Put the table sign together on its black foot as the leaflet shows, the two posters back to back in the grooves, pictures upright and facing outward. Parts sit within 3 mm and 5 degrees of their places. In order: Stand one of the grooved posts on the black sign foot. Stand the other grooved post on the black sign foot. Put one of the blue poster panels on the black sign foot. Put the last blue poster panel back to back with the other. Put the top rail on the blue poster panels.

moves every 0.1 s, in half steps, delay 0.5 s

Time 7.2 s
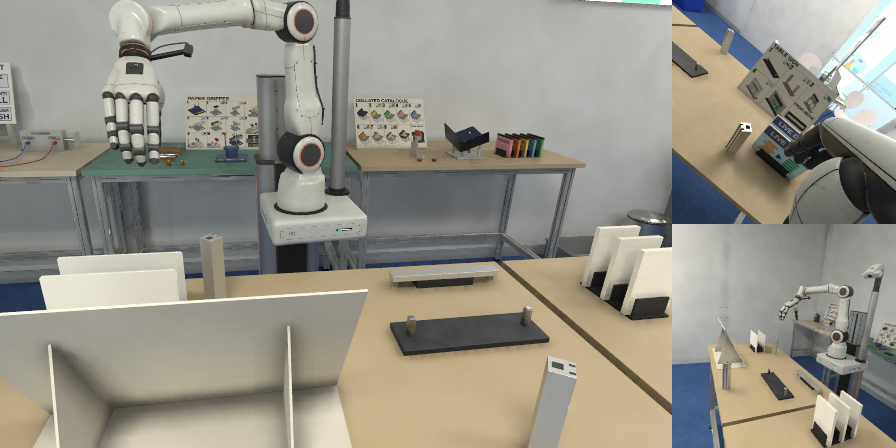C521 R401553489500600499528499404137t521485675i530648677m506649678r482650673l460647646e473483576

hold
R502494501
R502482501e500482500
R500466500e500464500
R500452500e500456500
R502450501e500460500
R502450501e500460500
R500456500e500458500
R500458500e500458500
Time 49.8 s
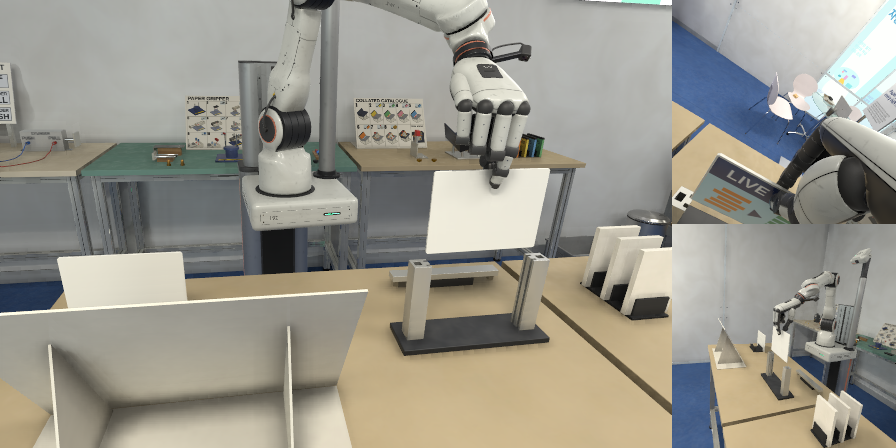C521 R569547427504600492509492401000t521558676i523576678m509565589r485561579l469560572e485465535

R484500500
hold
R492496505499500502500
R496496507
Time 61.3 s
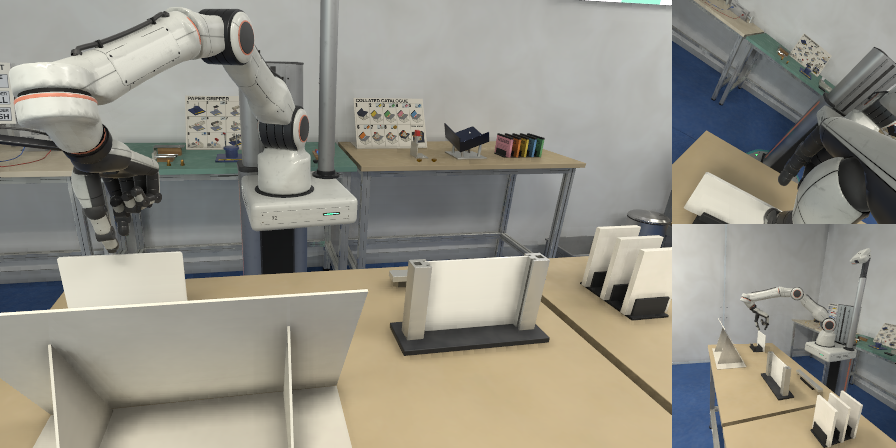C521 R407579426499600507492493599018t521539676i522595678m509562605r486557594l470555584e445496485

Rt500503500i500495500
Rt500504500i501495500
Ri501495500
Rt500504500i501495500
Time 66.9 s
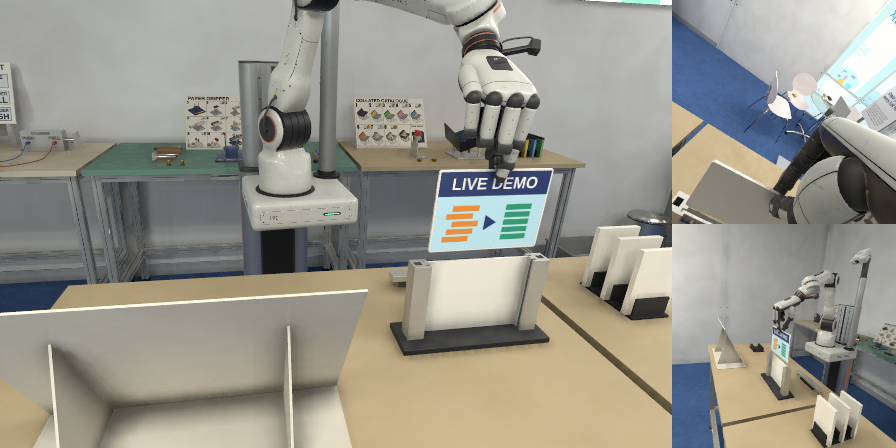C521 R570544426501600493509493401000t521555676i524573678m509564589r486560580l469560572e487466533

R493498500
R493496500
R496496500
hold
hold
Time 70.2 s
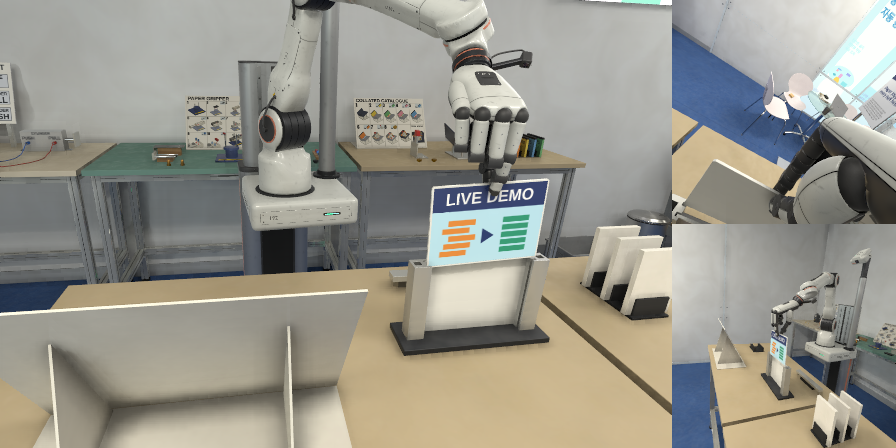C521 R568549424504599490505490401000t521555676i524573678m509564589r486560580l469560572e486465533

R500500496502504501500
R500500493500506500500
R499498495500504500500
R497496501
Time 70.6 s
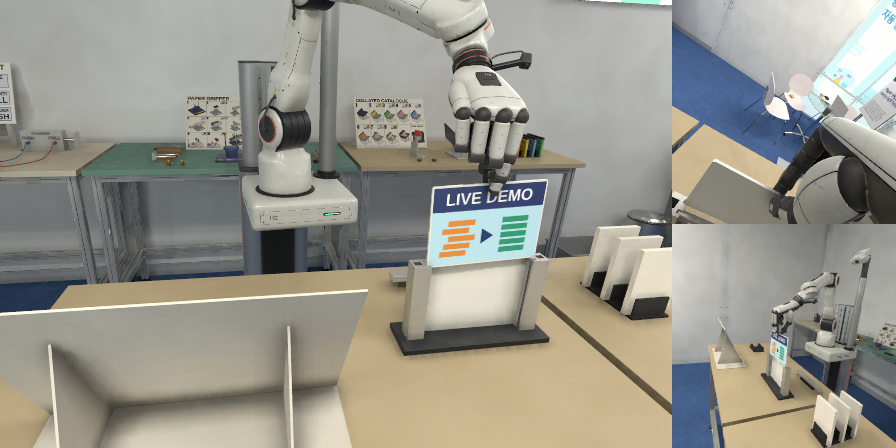C521 R568549425503599490507490401000t521555676i524573678m509564589r486560580l469560572e486465534

R497496505499498502500
R497498510499494502500
R497498510
R498498503
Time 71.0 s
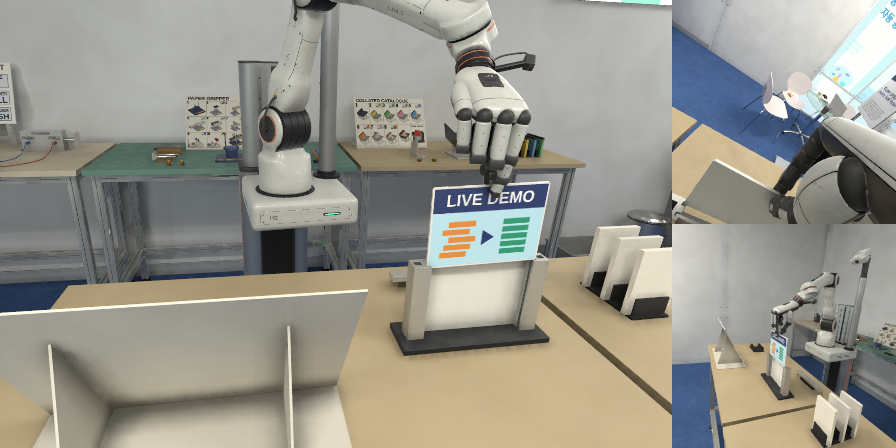C521 R568550424502599490505490401000t521555676i524573678m509564589r486560580l469560572e487466533

R499498497500504500500
R500498493500506500500
R499498495499504502500
R498498499
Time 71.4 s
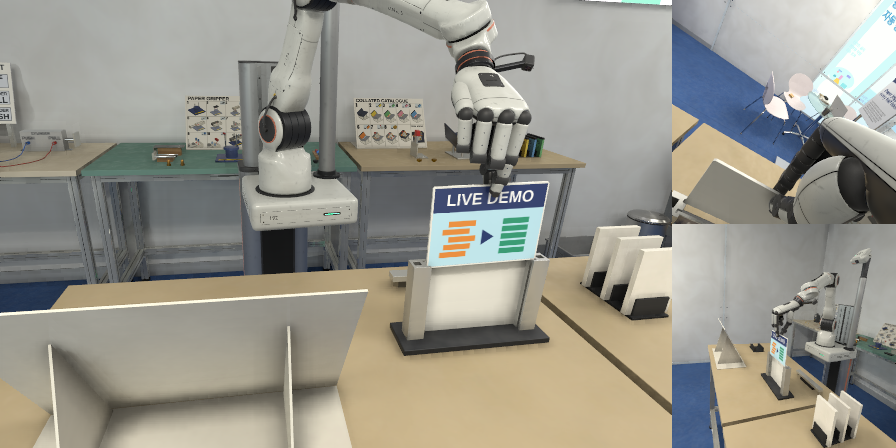C521 R568550425501599490507490401000t521555676i524573678m509564589r486560580l469560572e487466533

R498498508500498500500
R496498511500494500500
hold
R499498502499500502500
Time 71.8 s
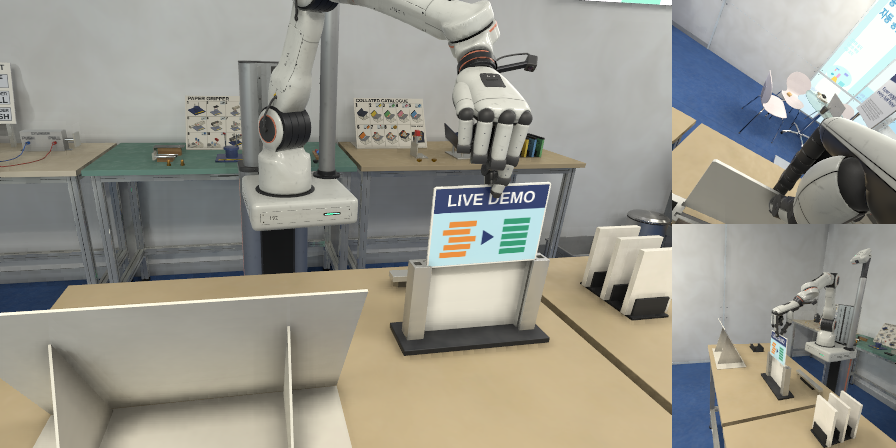C521 R569550424501599489504489401000t521555676i524573678m509564589r486560580l469560572e488466532

R500498496501504503500
R500498493502506501500
R497500498500502500500
R497500505500496500500
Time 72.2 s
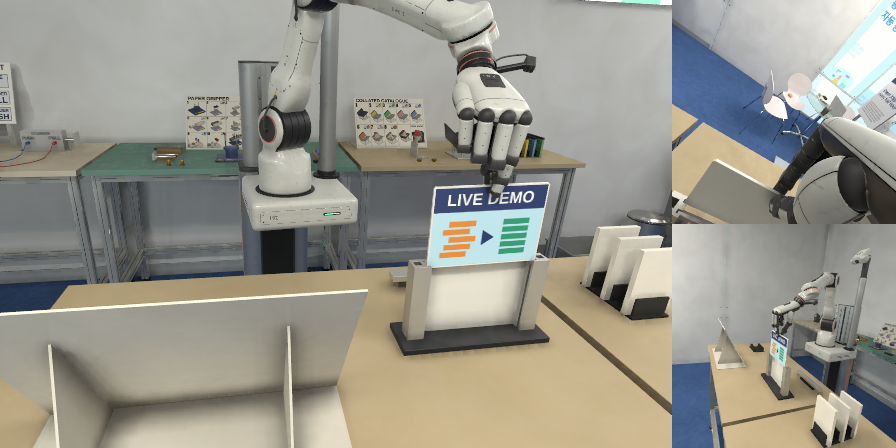C521 R569550425501599489507489401000t521555676i524573678m509564589r486560580l469560572e487466533

R498500508498496499500
R500502504499498497500
R498502503
R497500501501500498500
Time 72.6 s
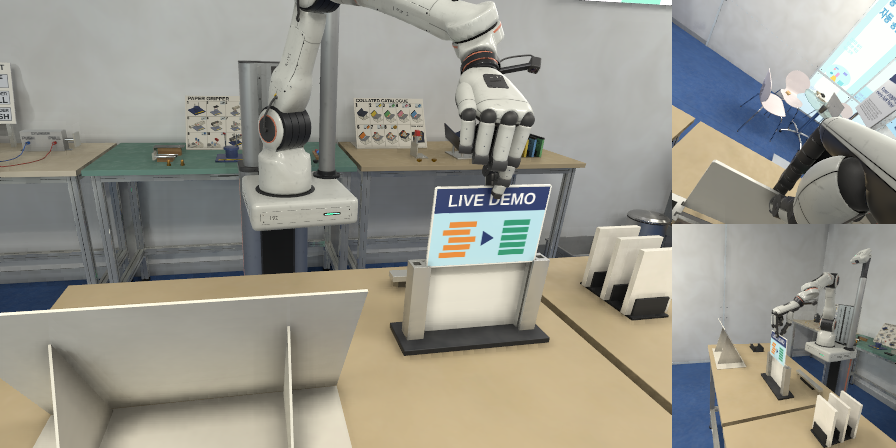C521 R569551424499599490504490401000t521555676i524573678m509564589r486560580l469560572e489467532

hold
hold
R496516502
R496536502
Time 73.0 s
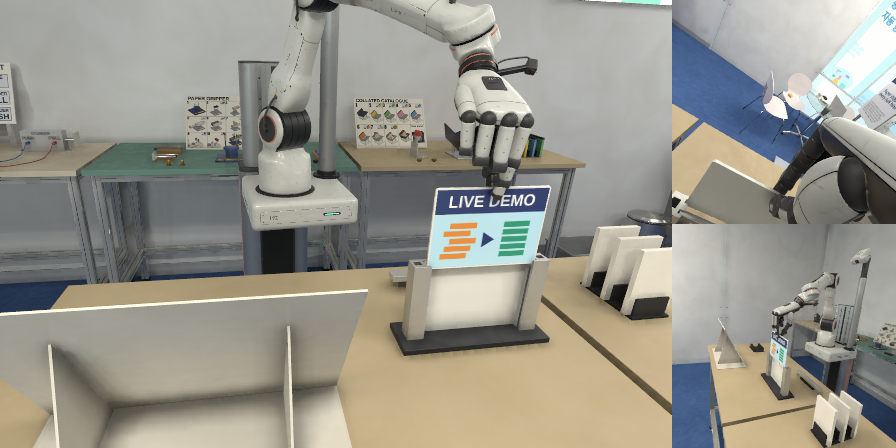C521 R570551425501599489506489401000t521555676i524573678m509564589r486560580l469560572e488466532

R496552502
R498560503
R498564503
R496566502
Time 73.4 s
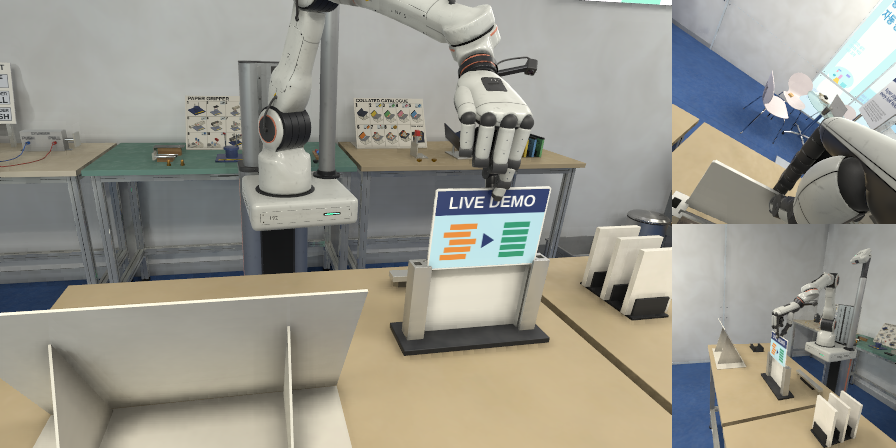C521 R570552424501599490506490401000t521555676i524573678m509564589r486560580l469560572e488466532

R497562501
R496560502
R496548502
R496534502
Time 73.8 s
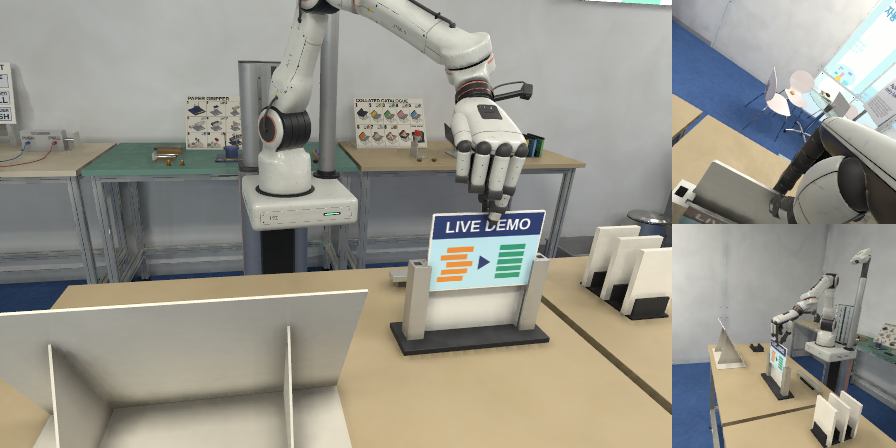C521 R570564425501599490506490401000t521555676i524573678m509564589r486560580l469560572e490467530

R497514501
hold
hold
R496496502t505527489i506471487r500501499
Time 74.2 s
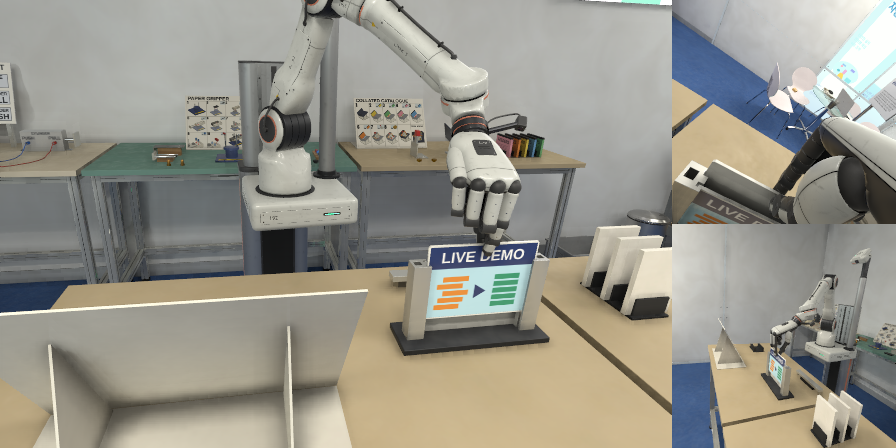C521 R570578425501599490506490401000t521555676i524573678m509564589r486560580l469560572e494470526

R496494502t502509497i502490496
Rt500499500i500501500r500499500
R498490503t500499500i500501500r500499500
R499478502t500498500i500501500
R497466501t500498500i500501500
R497464501t500495500i499507499m500499503r500500502l500499502
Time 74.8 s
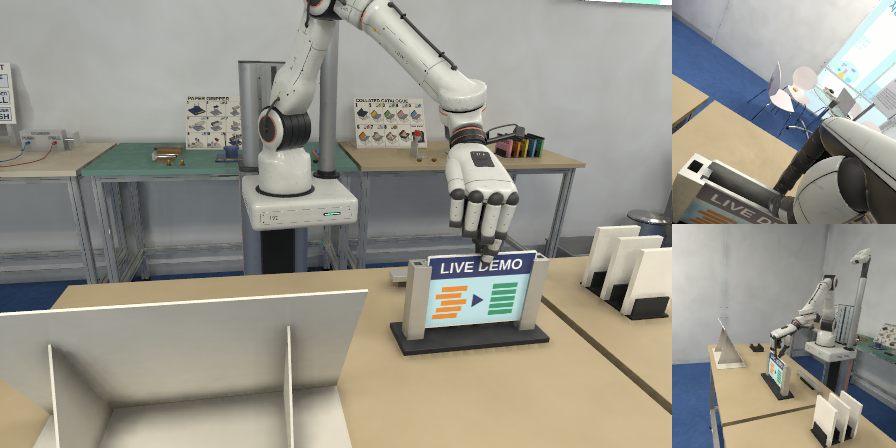C521 R570582424501599490506490401000t521555676i524573678m509564589r486560580l469560572e496471525

R496470502t500489500i498514499r500497504
R497482501t500491501m500498510r500498508l501497507
Rt501495501i499509501m500499506r500499506l501499504
Rm500497507r500500504l501498507
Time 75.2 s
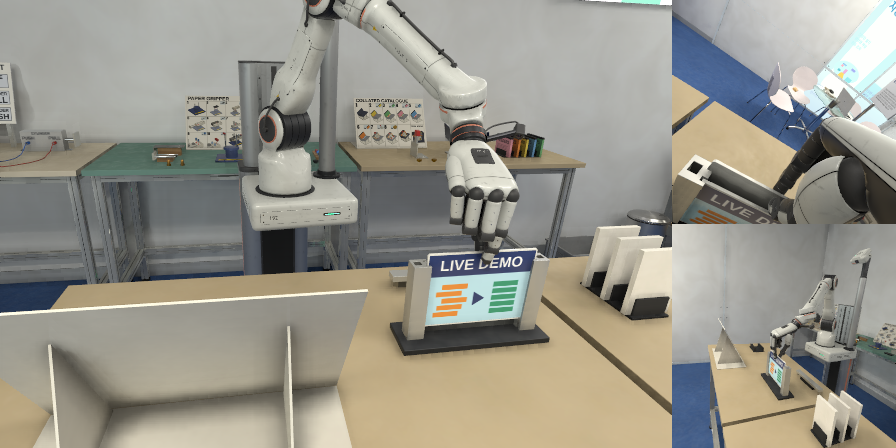C521 R570580425501599490506490401000t521552676i523576678m509564589r486559580l469560572e495470526

Rm499498505r500500503l501499506
R496498502m499502505r500500503l500500502
Rt500494501i500508502m499503509r500500503
Rt499477503i501525503m498508533r500500503
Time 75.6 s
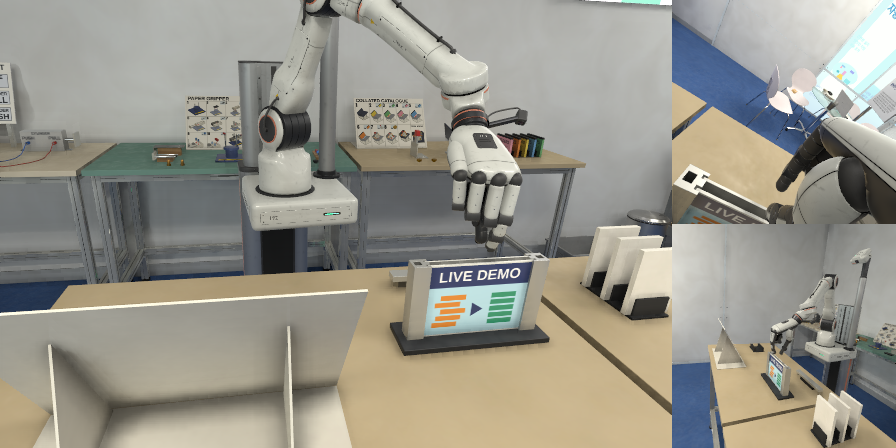C521 R570574425501599490506490401010t521543676i522587677m509562593r486557584l469558575e493469527

Rt500460502i505542502m497536563r500500503l501499500
Rt501456499i508544498m499571565l501499502
Rt501464495i505529495m502572539l501499503
Ri507515496m502547512
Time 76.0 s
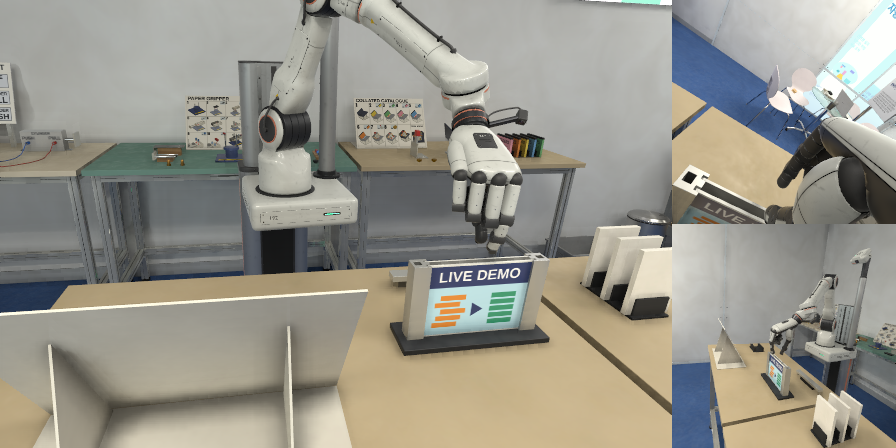C521 R570574425501599490506490401012t521542677i522591679m509560601r486557590l469556583e493469527

Rm502524500
hold
hold
hold
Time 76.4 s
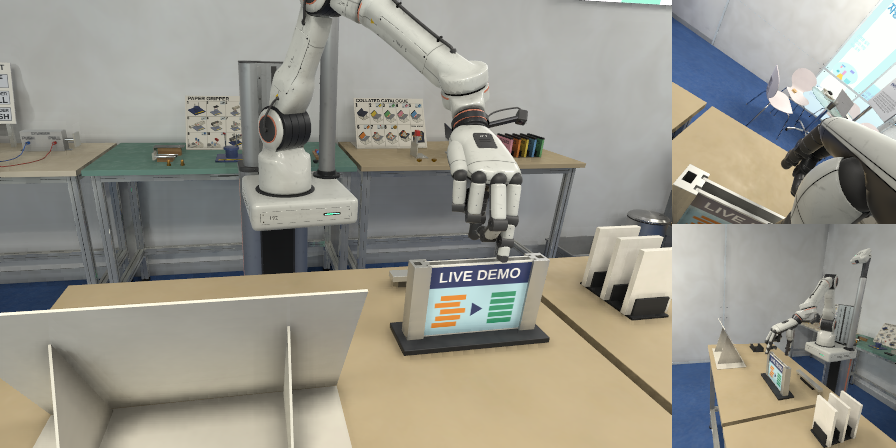C521 R570574425501599490506490401089t521504680i527633681m506595667r486557593l470556582e493469527

hold
hold
R497498524500498500500t500508502i500499500m500496501
R495498551502496501500t500514502i500494500m500491501
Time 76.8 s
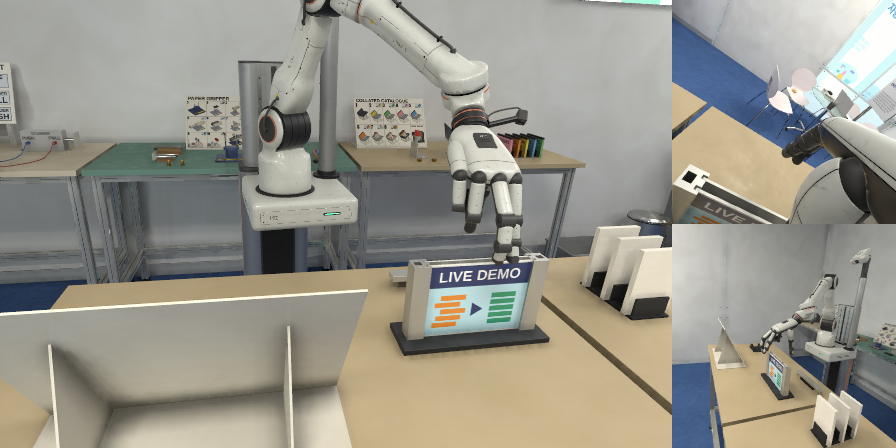C521 R570574425501599490506490401137t522485675i533645678m509648678r486557594l470556584e493469527

R494496576504496500500t500516501i500492499m500488500
R494496592506494501500t499512500m500489500
R495498606508492502500t499510500i501492499m500489500
R495504614509492501500t500511500i501489500m500488500
R494520608509494501500t500512500i500487500m500488500
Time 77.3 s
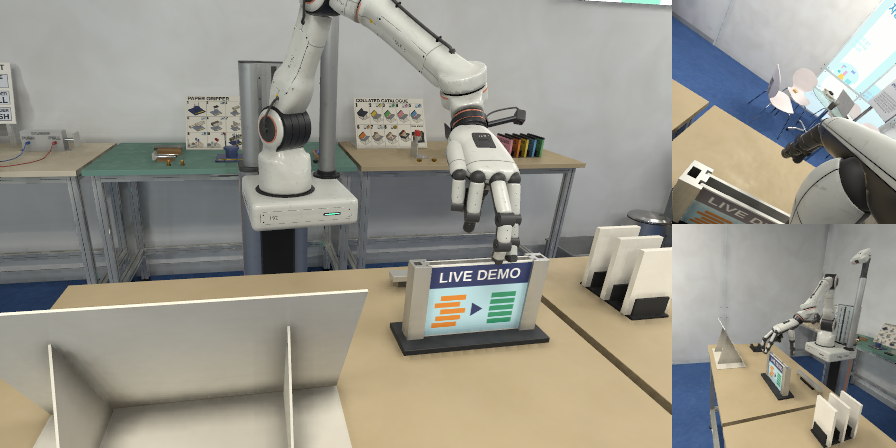C521 R570574428501600490507490401135t522488676i533642679m509647678r486557594l470556584e493469528

R493540601509494501500t500510500i500488500m500488500
R495564583508494502500t500509500i500488500m500488500
R496584565508496502500t500497500i500499500m500499500
R496594542t501508499i500495500m500496499r500500499l500500499
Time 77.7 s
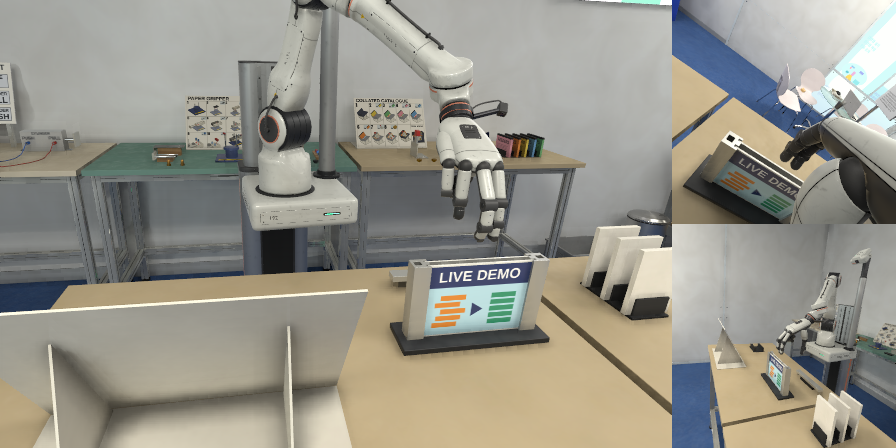C521 R569574449501600493512493401105t521506677i534632678m509632678r486557594l470556584e486465538

R496588523504498500500t500499500i500497500m500497500r499500500l500500501
R497568512t500504500i500495500m500495500
R497546505t500502500i500499500m500499500r500500501
R497522501t501518498i499493499m500493498r500500497l501500498
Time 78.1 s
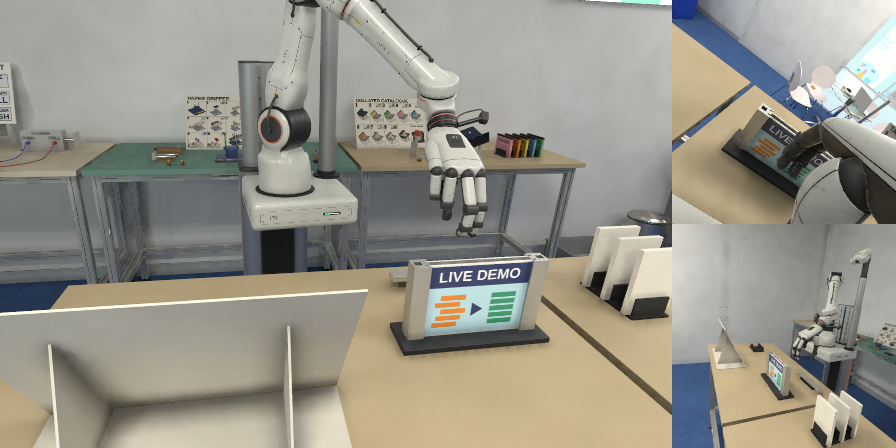C521 R568585469500600497516497401077t521518677i534616678m509616678r486557594l470556584e482463544

R497506501t500501500i500498500m500498500r501500500l501500500
Rt500505500i500496500m500495500r500500499l501500499
Rt499492501i500502501m500502501r500500502l500500501
R499500502t500501500i500498500m500498500
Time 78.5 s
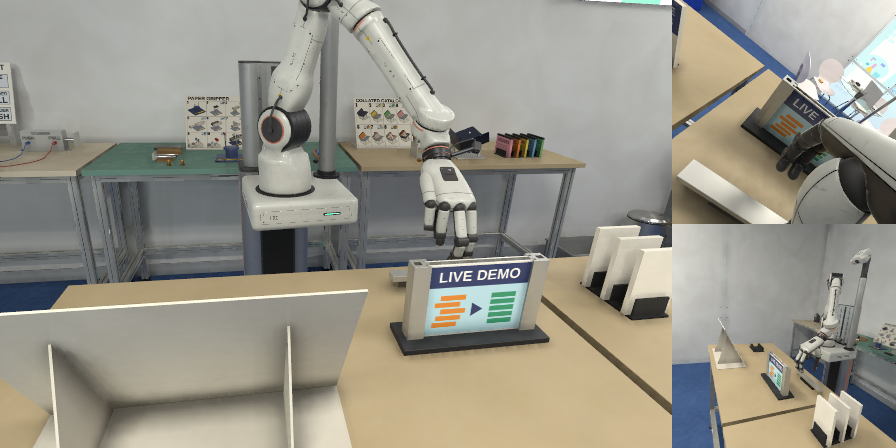C521 R568602474499600500517500401073t522519677i534613678m509613678r485557594l469556585e491466540

R499512509501498498500t500504500i500495500m500496500r500500501
R501528514t500505500
R501542514t500504500i500495500m500496500
R501548510500498500500t500504500i500495500m500496500
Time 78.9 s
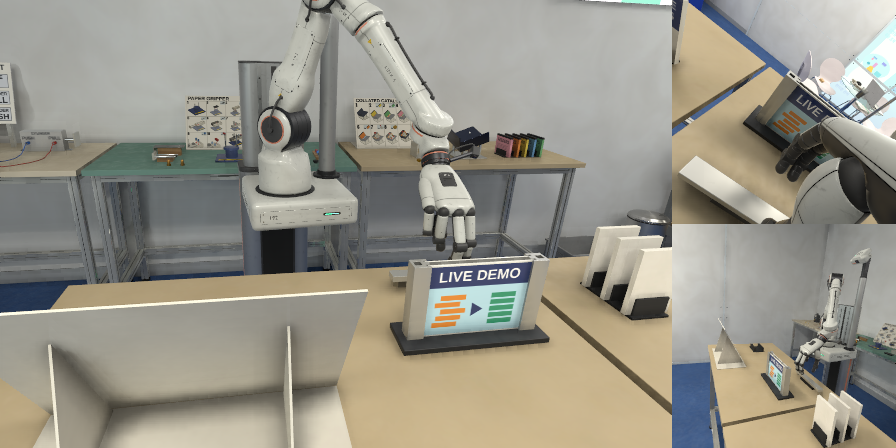C521 R568604474500600500517500401061t522527676i533609678m509609678r486557593l470556584e493466539

R497540505i500495500m500496500
R496530502t500504500i500495500m500496500
R497514501t499504500i500495500m500496500
Rt499504500i500495500m500496500
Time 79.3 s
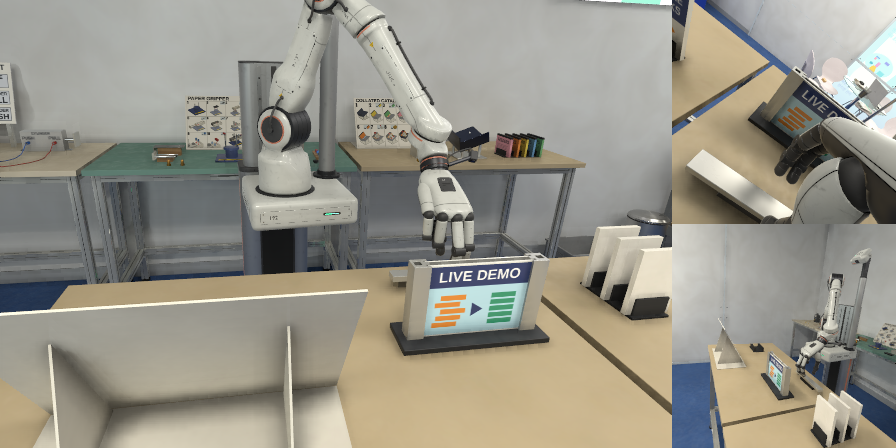C521 R569610477500600500518500402054t522530677i533604678m509605678r486557594l470556584e497468538

Rt500504500i500495500m500496500
Rt500504500i500495500m500496500
Rt500504500i500495500m500496500
Rt500505500i500499500m500496500
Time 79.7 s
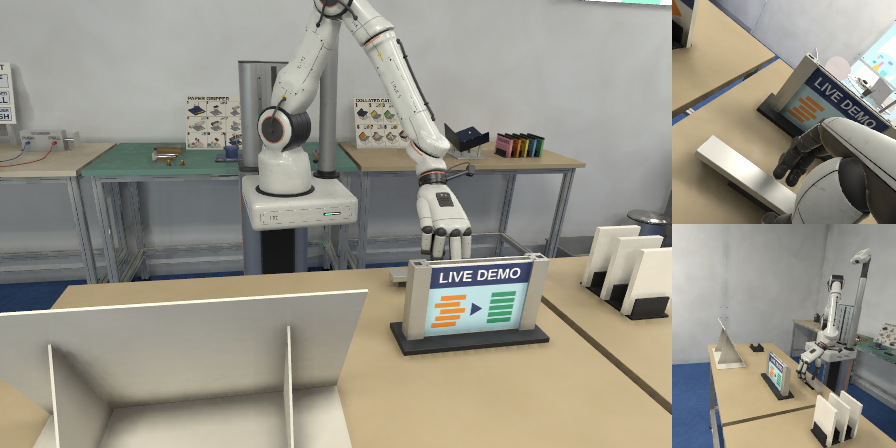C521 R569617477500600500519501402045t522533677i533598678m509601678r486557594l470556584e501470536

Rt500505500i500501500m500496501
Rt500500499m500496501
Rt500499500m500495500
Rt501508498i500495499m500497498r500500499
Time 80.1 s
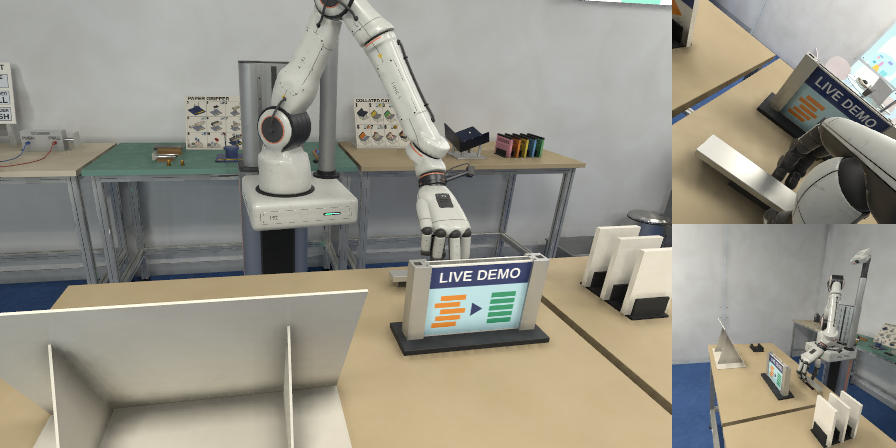C521 R569617477500600500519500402035t521538677i534593678m509595678r486557594l470556584e502470535

Rt502524494i499488497m500491496r500500496l501500497
Rt504538487i498482494m499485493l501501496
Rt504540485i497481494m499482492r500500496
Rr500500496l501501496
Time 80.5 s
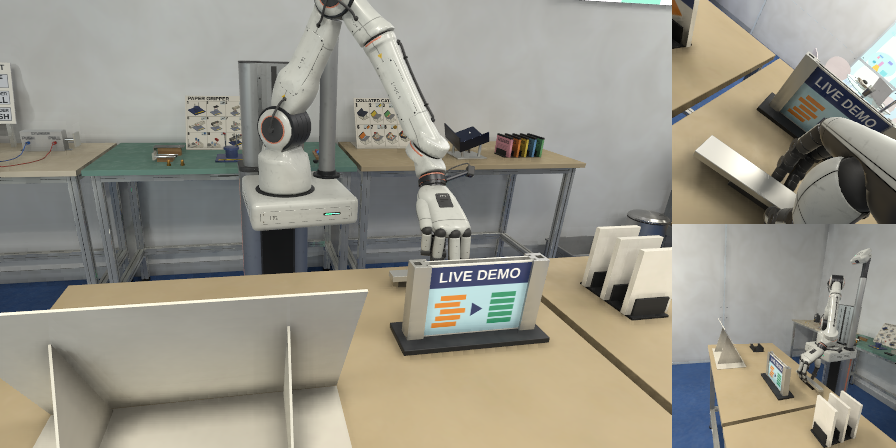C521 R569617477500600500519500402031t521540677i534593678m509592679r486557594l470556584e501470536

R498494499r500500496
R498476499r500501496l501501497
R498452499r500501496l500501497
R498428496
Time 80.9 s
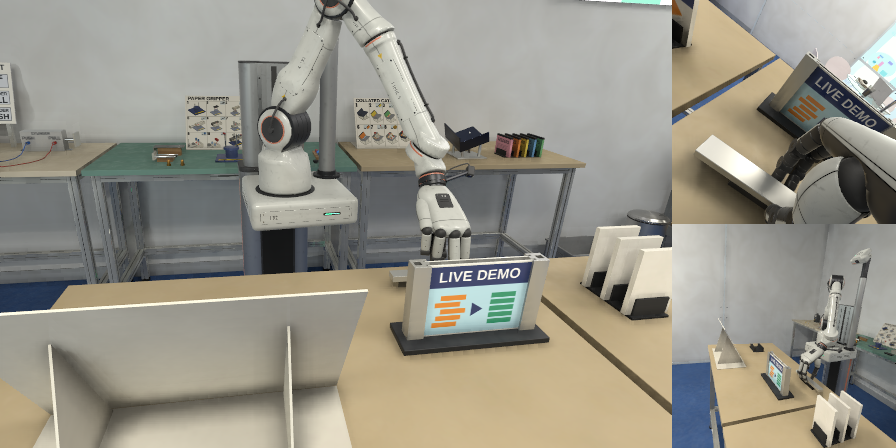C521 R569617477500600500519500402026t521543676i534590678m509591678r486557590l470556581e502470535

R499408490r499501496l500501497
R499400474
R501402456500500500500r499501497l500501497
R500414437
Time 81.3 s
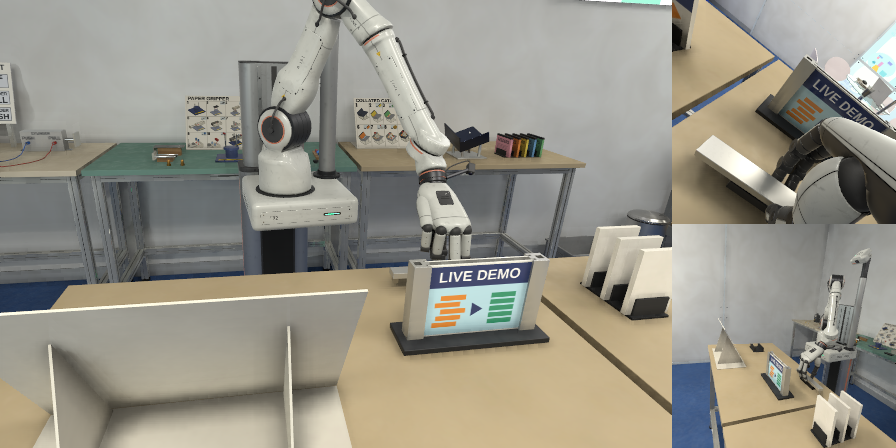C521 R569614477500600500519500402026t521544676i534591678m508591678r486557586l470557577e500469536

R500424423i497480493r500502498
R500440411498500499500
R499448404
R498458401
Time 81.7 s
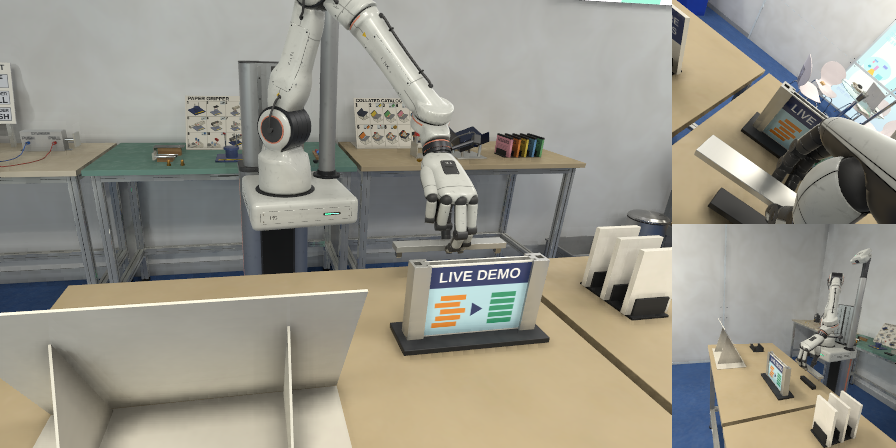C521 R569595473500600500518500402026t521544676i534591678m508591678r486558582l470559574e489465541

R498462401
R498470406
R498478417497500498500
R498492441
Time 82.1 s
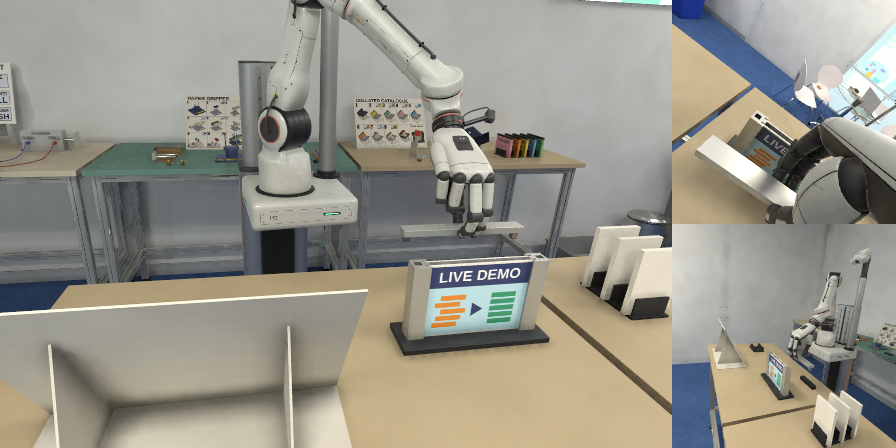C521 R569580455501600500519500402026t521544676i533591678m508591678r486560580l469559572e485464540

R498502461
R498504485
R498500496497502498500
hold
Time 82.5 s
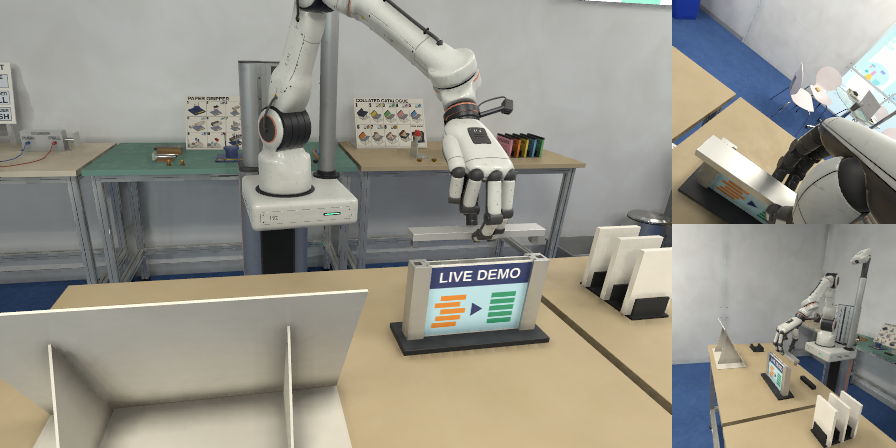C521 R570573432501600501519500402026t521544676i533591678m508591678r486560580l469559572e490467530

hold
hold
R496500502499500502500
R498504503
